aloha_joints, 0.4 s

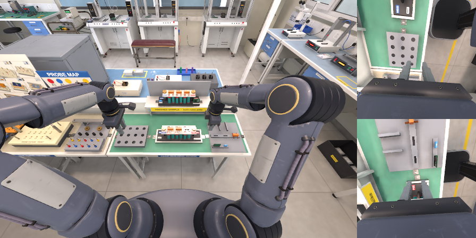R joints -17 34 -14 96 -15 54 -75, 487 -179 113, 0 0 -100, -100 1 0, 25. L joints 12 14 13 104 -25 65 101, 418 272 187, 0 0 -100, -100 0 0, 30. Torso joints 538. Base. Head 0 50. Camera 50 0 698, 64 0 -77, 0 -100 0
[0.209, 0.239, 0.219, 1.813, -0.443, 1.135, 1.771, 0.27, -0.301, 0.597, -0.243, 1.672, -0.262, 0.936, -1.307, 0.22, 0.538, 0.000, 0.000, 0.000, -0.001, 0.871]

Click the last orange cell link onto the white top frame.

[0.208, 0.238, 0.219, 1.813, -0.443, 1.137, 1.771, 0.27, -0.089, 0.577, -0.288, 1.664, -0.248, 0.879, -1.559, 0.22, 0.538, 0.000, 0.000, 0.000, -0.002, 0.871]
